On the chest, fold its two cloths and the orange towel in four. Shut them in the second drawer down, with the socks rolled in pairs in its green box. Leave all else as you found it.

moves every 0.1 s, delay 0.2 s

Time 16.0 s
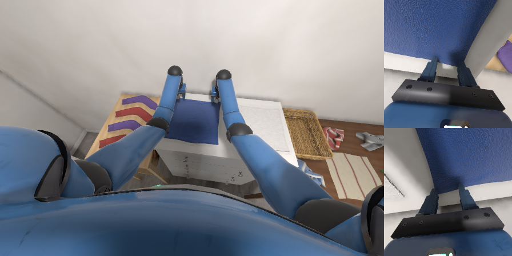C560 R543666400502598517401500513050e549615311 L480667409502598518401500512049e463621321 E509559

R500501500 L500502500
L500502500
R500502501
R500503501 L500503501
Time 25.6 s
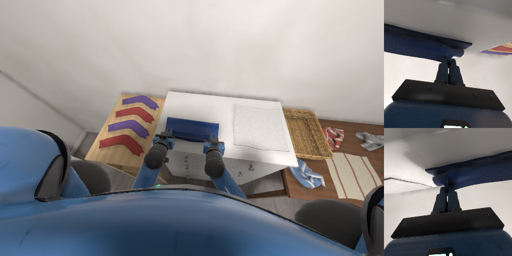C560 R530656330512550586401501513008e570650220 L470656338511550586401500513009e434643215 E509559

hold
hold
hold
R501495505501500499500 L500495505501500500500
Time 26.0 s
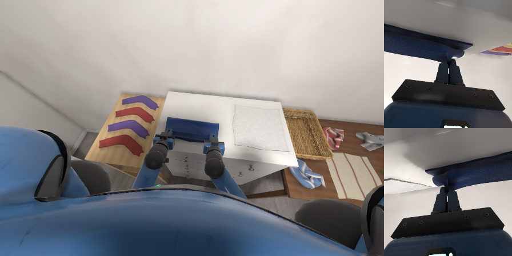C560 R530656330512551585401501513008e570650220 L470656338511550586401500513009e434642215 E509559

R502490510 L501489510
R502485514501500500500 L501485515501500500500
R503481519502501500500 L502481519502500500500
R503480521502500500500 L502480521502500500500
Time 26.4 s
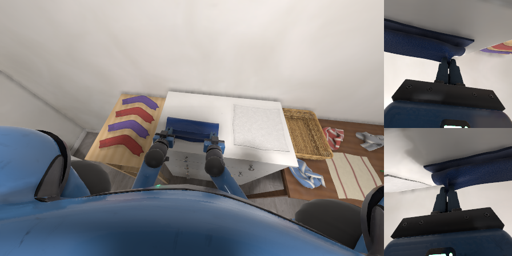C560 R530654332512550586401501513008e569650222 L470654340511550586401500513009e435644217 E509559

R503480521502500500500 L503481522502500499500
R504481522503500500500 L503481522
R504482523 L503482522502500500500
R503483525502500499500 L503483525502500500500
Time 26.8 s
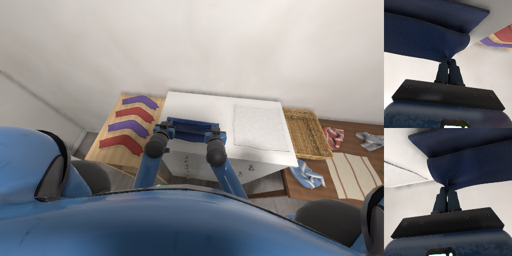C560 R531645341512547587401500513008e562652228 L471645349512547587401500513009e441648227 E509559

R503483527502500499500 L503484528502499500500
R505484530 L503484530
R505484531502501500500 L504484531501500500500
R504486527 L504486527502500500500
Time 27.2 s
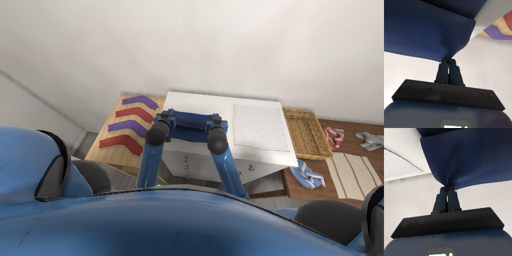C560 R532638352512544589401501513008e556652239 L473638360512545589401500513009e446652242 E509559

R503490520502500500500 L502490520502500500500
R501496507503500499500 L500496507503500500500
R499502493504500499500 L499502494504500499500
R498509481505500499500 L498508481505500499500
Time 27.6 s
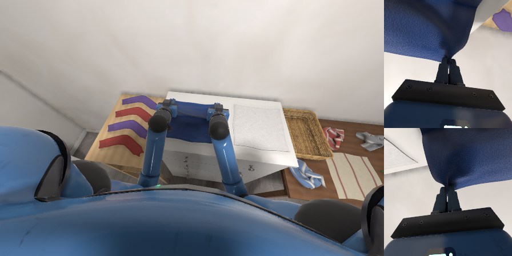C560 R534632364512542590401500513008e551651249 L474632372512543590401500513009e450652255 E509559

R497514473505500499500 L496514473505500500500
R497517472505500499500 L496517472505500500500
R497517475505500499500 L496517475505500499500
R497518478504500500500 L497518478504500499500
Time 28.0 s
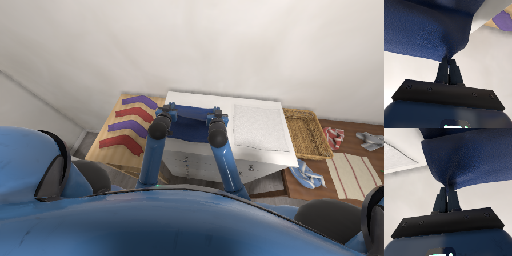C560 R533636358513536592401501513008e555652240 L474636366512537592401500513009e447652244 E509559

R497519480503500500500 L497519480503499500500
R498519481503500499500 L497519481503500500500
R498519481503500499500 L497519480504500500500
R498520480503500500500 L497520480504500499500
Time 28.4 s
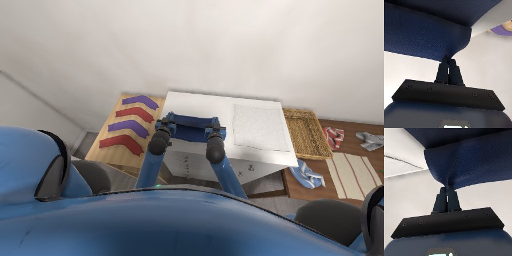C560 R532644347513530594401500513008e563652227 L472644355512531594401500513009e441648227 E509559

R498519481503500500500 L497519482503500499500
R498517486503500499500 L498516486502500500500
R499512491 L499512491502500500500
R500507496 L499507496
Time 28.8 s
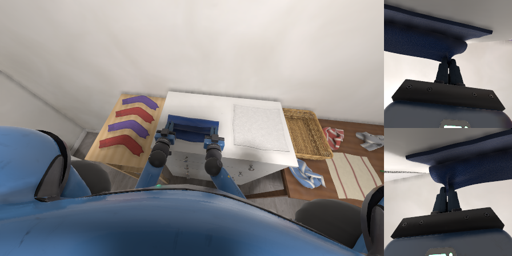C560 R531652339513526596401500513008e570649219 L471652347513526596401500513009e435643216 E509559

R500502499
hold
hold
hold
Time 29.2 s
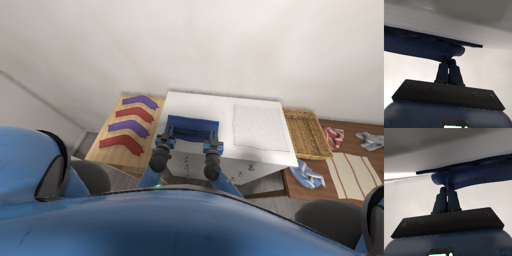C560 R530656336513524596401501513008e573649217 L471656344513524596401500513009e433642213 E509559

hold
L499499500
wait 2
R500500498500500500506 L499501497500499500506
R500501496501500501518 L499501495500499500518
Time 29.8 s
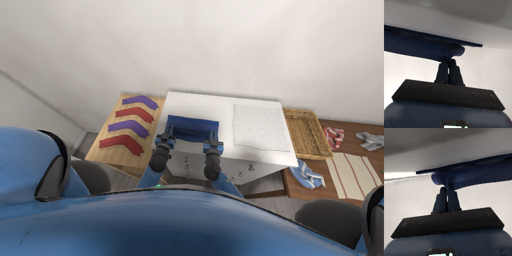C560 R530656336513524596401501513008e572649217 L471656344513524596401500513009e433641213 E509559

R501500493 L498500493
R502500491500500500530 L496500492500500500522
R502499488499500500500 L495499490499500500500
R501498486498500500516 L495497487498500501506
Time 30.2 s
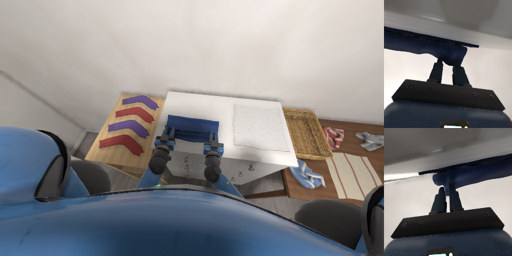C560 R531656334513524596401499513021e574648216 L470656341512524596401500513034e432640212 E509559

R499495483496500500500 L496495484497500501500
R498491481495500500500 L497491481495500500500
R497481480491501501500 L497481479491500501500
R497474480488501502500 L498476482489500502500
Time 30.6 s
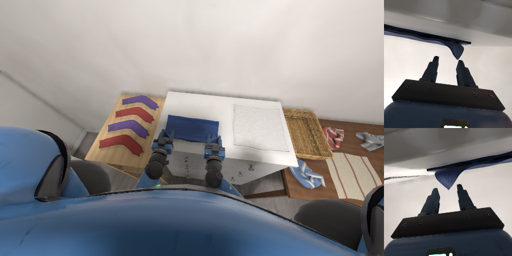C560 R531654327512528595401500513044e578647214 L468654335512528595401500513045e429637207 E509559

R498482487491500502500 L499485490493500501500
R499494496496499500503
R500499501
L500500501500500500500
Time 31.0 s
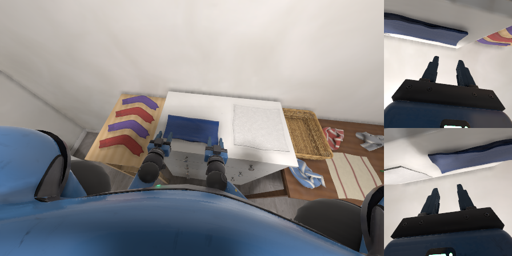C560 R530646320512540591401500513044e581647217 L467647329512539591401500513045e425634204 E509559

L500500500
hold
hold
hold
R500498500 L500498500
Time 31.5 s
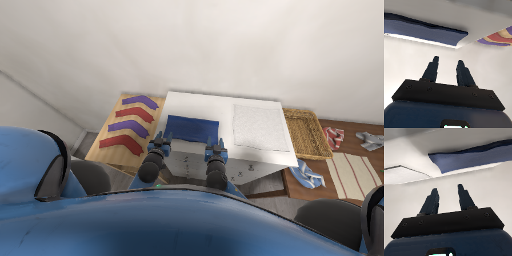C560 R530646320512541591401500513047e580647217 L467647329512539591401500513045e425634204 E509559

R500493500e500493501 L500493500e500493501
R500485500e500484500 L500485500e500485501
R500479500e500480501 L500479500e500480501
R500475500e499480502 L500475500e500481501
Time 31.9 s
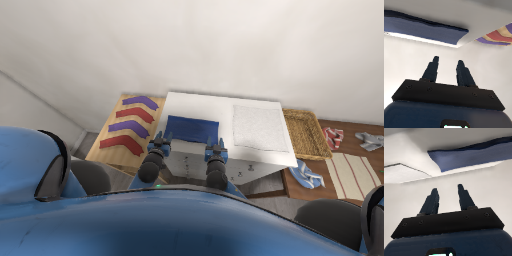C560 R530646320512541591401500513047e580648217 L467647329512539591401500513045e425635204 E509559

R500475500e499481502 L500475500e500481501
R500479500e500480501 L500479500e500481501
R500482500e501480500 L500481500e500480500
R500481500e501480500 L500481500e500480500
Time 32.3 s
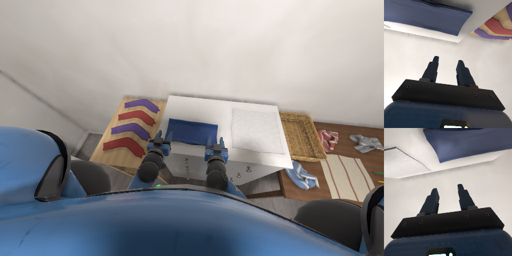C560 R530644320512541591401500513047e580648217 L467645329512539591401500513045e425635205 E509559

R500480500e500480500 L500480500e500480500
R500480500e500480500 L500480500e500480500
R500481500e500480500 L500480500e500480500
R500484500e501480499 L500484500e500480500
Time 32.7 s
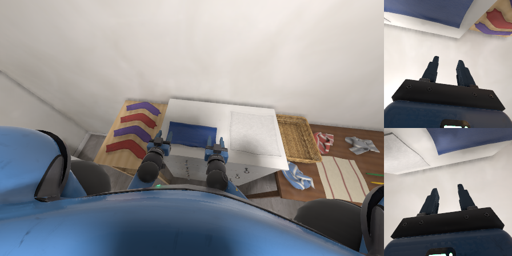C560 R530645320512541591401500513047e580648217 L467645329512539591401500513045e425635205 E509559

R500490500e502483499 L500490500e500483499
L500497500
hold
hold
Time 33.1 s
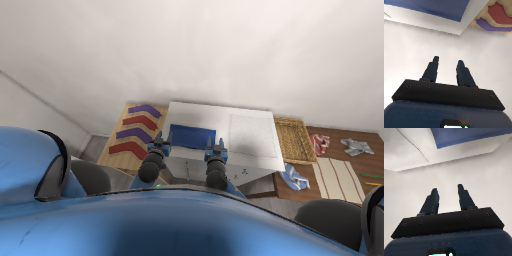C560 R530646320512541591401500513047e580647217 L467647329512539591401500513045e425635204 E509559

hold
hold
R506500500499500501500 L505501503497500501503
R513500501498500501500 L509503505495500501500
R521501502497500500500 L508502504496499501500
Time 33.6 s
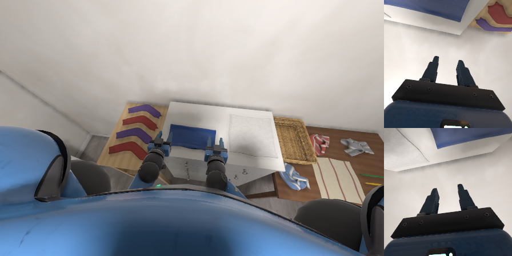C560 R530646320512541591401500513047e580647217 L467647329512539591401500513045e425634204 E509559

R524502502496500500500
R516500501 L500500500500500500500
hold
R500499499
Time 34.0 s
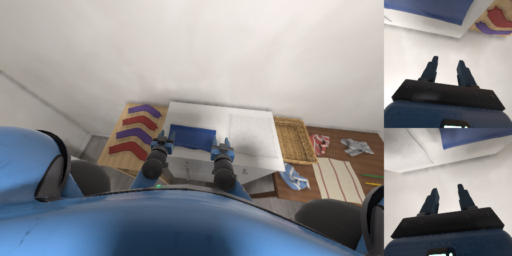C560 R538647321511545589401500513047e579645209 L470648330510544589401499512048e424638210 E509559

hold
hold
hold
hold
